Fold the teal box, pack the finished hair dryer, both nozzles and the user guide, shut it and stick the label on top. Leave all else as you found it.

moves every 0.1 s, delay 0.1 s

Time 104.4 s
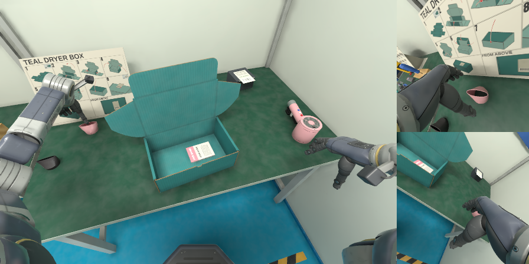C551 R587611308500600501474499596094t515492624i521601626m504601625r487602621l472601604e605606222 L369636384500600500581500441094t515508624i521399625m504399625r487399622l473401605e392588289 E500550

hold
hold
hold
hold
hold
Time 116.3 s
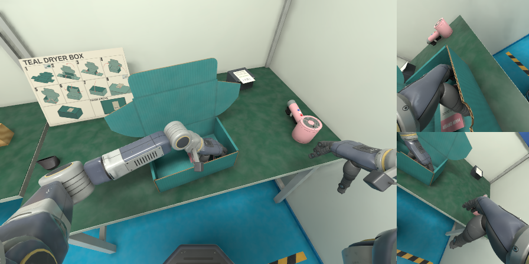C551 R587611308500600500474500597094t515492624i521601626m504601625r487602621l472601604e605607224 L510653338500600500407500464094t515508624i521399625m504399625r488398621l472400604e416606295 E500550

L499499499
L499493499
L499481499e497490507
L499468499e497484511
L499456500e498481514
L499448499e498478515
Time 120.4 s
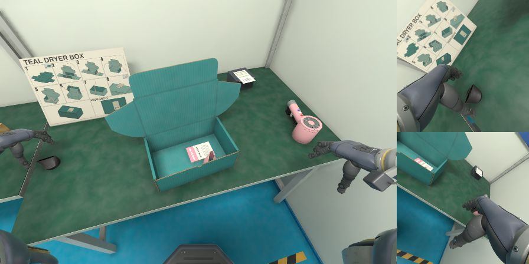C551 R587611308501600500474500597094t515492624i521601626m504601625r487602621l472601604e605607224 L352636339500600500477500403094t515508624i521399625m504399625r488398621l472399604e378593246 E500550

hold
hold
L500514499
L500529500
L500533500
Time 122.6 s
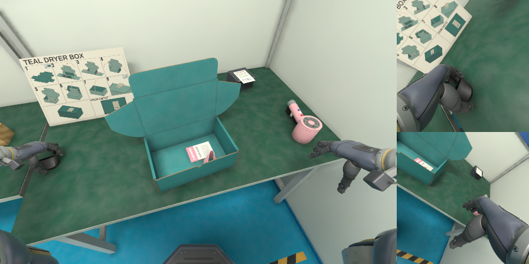C551 R587611308500600500474500597094t515492624i521601626m504601625r487602621l472601604e605607224 L351654339500600500477500403064t515491624i521411626m504413625r488412621l473412609e382600249 E500550

Lt500495500i500504500m500505500r500505500l500505500
Li500504500m500505500r500505500l500504500
Lt500496500i500504500m500505500r500505500l500505500
Li500504500m500505500r500505500l500505500
Lt500501500i500505500m500499500r500505500l500505500
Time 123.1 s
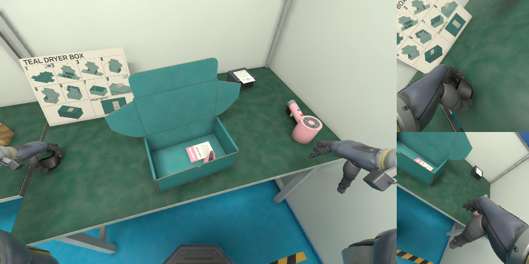C551 R587611308500600500474500597094t515492624i521601626m504601625r487602621l472601604e605607224 L351654339500600500477500403054t515487624i521417626m504418625r488419621l473419609e382600249 E500550

Li500505500m500499500r500505500l500505500
Li500505500r500505500l500505500
Li500505500r500505500l500505500
Li500506500r500505500l500505500
Lt500496500i500501500m500501500r500499500l500498500
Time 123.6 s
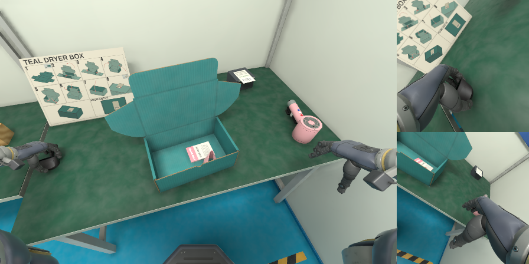C551 R587611308500600500474500597094t515492624i521601626m504601625r487602621l472601604e605607224 L351654339500600500477500403053t515489624i521424626m504417626r488427622l473427609e382600249 E500550

Lt500490499i500501499m500502499
Lt500485499i500503499m500503499
L501499499i500505499r500502500
L501498499i500508499m500504500l500501500
L500492499i500509499m500505500
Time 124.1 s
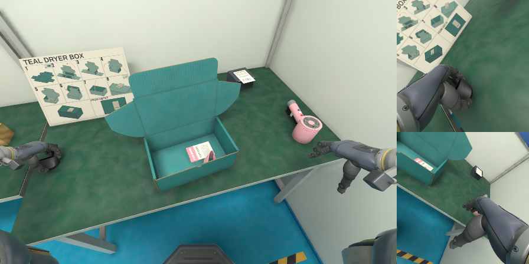C551 R587611308500600500474500597094t515492624i521601626m504601625r487602621l472601604e605607224 L352654339500600500477500403049t515485624i521423625m504418625r488425622l473424609e382600248 E500550

L500483499r500503499
L500473499t500489498i500507499m500505499r500503499l500502500
L500464499t500491498i500506499m500506499r500501500l500503500
L500468499t500493499i500504500m500504500l500504500
L501484499i500504500m500503500l500504500
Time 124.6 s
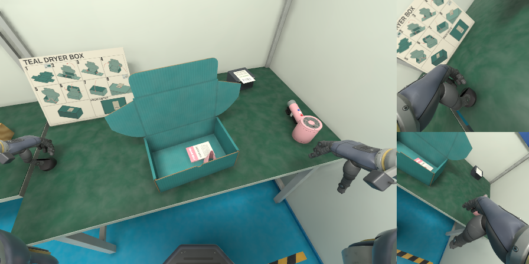C551 R587611308501600500474500597094t515492624i521601626m504601625r487602621l472601604e605607224 L351641339500600500477500403028t515472622i521433624m504426624r488428621l473427609e379595247 E500550

Lt500502502i500500501m500502501r500504500l500504500
Lt500502502i500501501m500504501r500505500l500505500
Lt500501502i500502501r500505500l500505500
Lt500498500i500504500m500505500r500505500l500505500
Lt500496500i500505500m500505500r500505500l500505500
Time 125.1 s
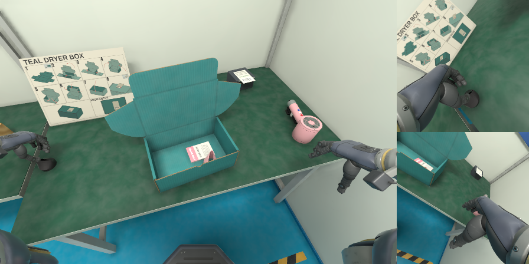C551 R587611308501600500474500597094t515492624i521601626m504601625r487602621l472601604e605607224 L352639339500600500477500403024t515472624i521436625m504430626r488433621l473434609e379595247 E500550

Lt500495500i500505500m500505500r500505500l500505500
Li500504500m500505500r500505500l500505500
Lt500496500i500505500m500505500r500505500l500505500
Lt500496500i500505500m500505500r500505500l500505500
Lt500496500i500505500m500505500r500505500l500505500
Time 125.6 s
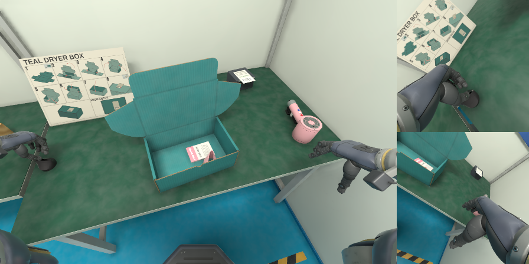C551 R587611308501600500474500597094t515492624i521601626m504601625r487602621l472601604e605607224 L352639339500600500477500403010t515466624i521443625m504438626r488441622l473442609e379595247 E500550

Lt500496500i500505500m500505500r500505500l500504500
Lt499495500i500505500m500505500r500505500l500503500
L500499499500497500500t499507500i500490500m500494500r500491500l500493500
L499498499500490500500t500517500i500481501m500489499r500485500l499481500
L499498499500484500500t500525500i500474500m500478500r500474500l499477501
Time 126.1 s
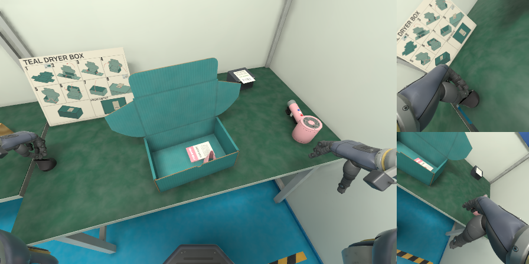C551 R587611308501600500474500597094t515492624i521601626m504601625r487602621l472601604e605607224 L351639339500600500481500402007t515464625i521444626m504441625r488442622l473443609e380596246 E500550

L499498498500482500500t500527500i500476500m500476500r500474500l500473500
L499498498500481500500t500528500i500472499m500473501r500472500l498474497
L498497499500481500500i500478499m500479500r500478500l500482496
L498498499500482500500t500515499m500483499r500485499l501488495e501501493
L498498499500482500500i500493499l501493496
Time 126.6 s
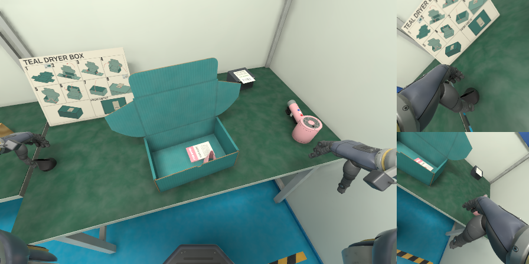C551 R587611308500600500474500597094t515492624i521601626m504601625r487602621l472601604e605607224 L350639338500600500519500402086t515504625i521402626m504403626r487401622l471404607e381598241 E500550

L498497499500482500500
L499498499500482500500i500498500m500499500r500499500l500496498
L499498499500481500500
L499498499500481500500
L499498499500482500500
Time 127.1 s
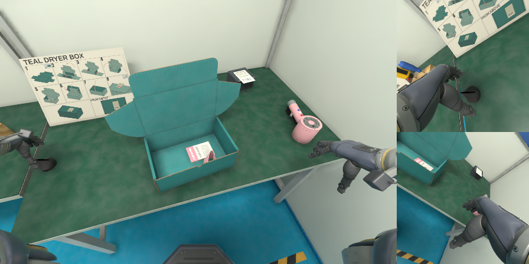C551 R587611308500600500474500597094t515492624i521601626m504601625r487602621l472601604e605607224 L349638338500600500549500413094t515508624i521399625m504399625r487398621l473401605e382600241 E500550

L499498499500482500500e500500505
L498498499500482500500
L498498499500482500500
L499498499500482500500
L498498499500481501500
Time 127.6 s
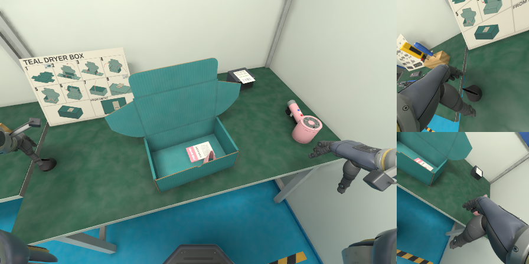C551 R587611308501600500474500597094t515492624i521601626m504601625r487602621l472601604e605607224 L348637338500600500578500438094t515508624i521399625m504399625r487398621l473401605e382601245 E500550

L498498499500481500500
L498499499500482500500e499497513
L499499499500482500500
L499498499500482500500
L498498499500485500500
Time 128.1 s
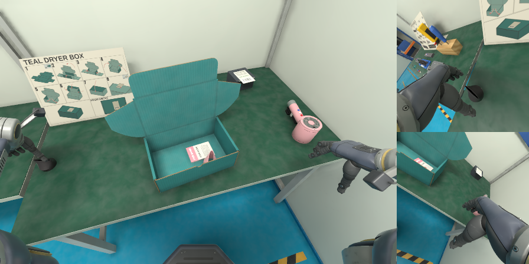C551 R587611308501600500474500597094t515492624i521601626m504601625r487602621l472601604e605607224 L347637338500600500594500466094t515508624i521399625m504399625r487398621l473401605e383600252 E500550

L499498499500492500500
hold
hold
L500514500
L501529502e505508501
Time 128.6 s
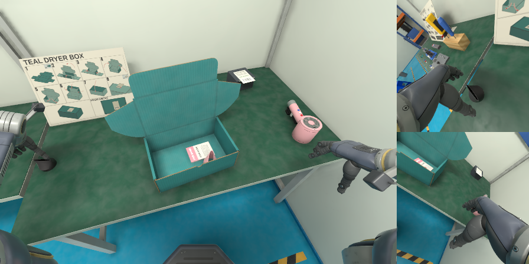C551 R587611308500600500474500597094t515492624i521601626m504601625r487602621l472601604e605607224 L346637338500600501597500476094t515508624i521399625m504399625r487398621l473401605e383601254 E500550

L502534502
L501531500
L500524499
L501517499
L501509499
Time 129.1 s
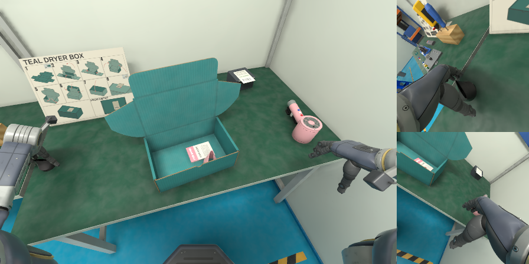C551 R587611308500600500474500597094t515492624i521601626m504601625r487602621l472601604e605607224 L347654339500600500597500476094t515508624i521399625m504399625r487398621l473401605e387606254 E500550

hold
hold
Lt500495500i500504500m500505500r500505500l500504502
Lt500494500i500505500l500505502
Li500505500m500505500r500505500
Lt500495500i500504500m500505500r500506500l500503501
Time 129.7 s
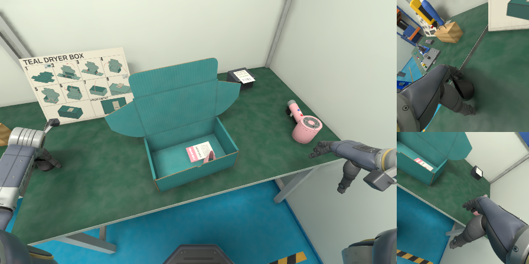C551 R587611308500600500474500597094t515492624i521601626m504601625r487602621l472601604e605607224 L347655339500600500597500476085t515503624i521403626m504403625r487402621l473405607e387606254 E500550

L500500499t500494500i500505500m500505500r500506500l500505502
Lm500505500r500506500l500511502
Lt500495500i500504500m500505500r500505500
Lt500495500i500504500m500505500r500506500
Lt500495500i500505500m500505500r500505500l500505500
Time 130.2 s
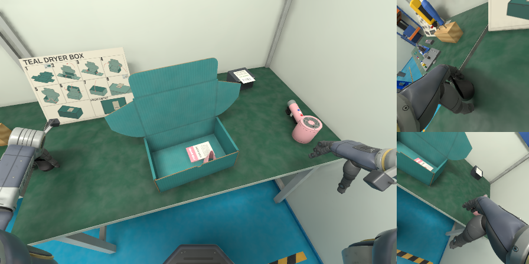C551 R587611308500600500474500597094t515492624i521601626m504601625r487602621l472601604e605607224 L347655339500600500597500476071t515496624i521410625m504410625r488411621l473417609e387606254 E500550

Lt500495500i500505500m500505500r500505500l500505500
Lt500495500i500505500m500505500r500505500l500505500
Lt500495500i500505500m500505500r500505500l500505500
Lt500495500i500505500m500505500r500505500l500505500
Lt500496500i500505500m500505500r500505500l500505500
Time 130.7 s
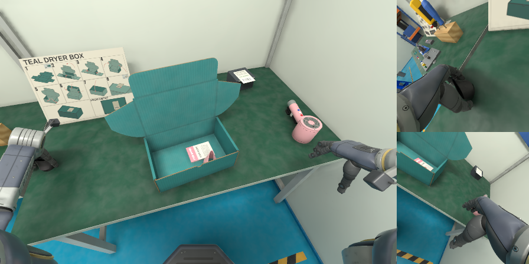C551 R587611308500600500474500597094t515492624i521601626m504601625r487602621l472601604e605607224 L347655339500600500597500476055t515489624i521418625m504418625r488419621l473425609e387606254 E500550

Lt500501500i500505500m499500500r500505500l500505500
Li500501500r500505500l500505500
Lt500495500i500501500m500501500r500502500l500495500
Lt500489500i500502500m500503500
Lt501486499i500505500
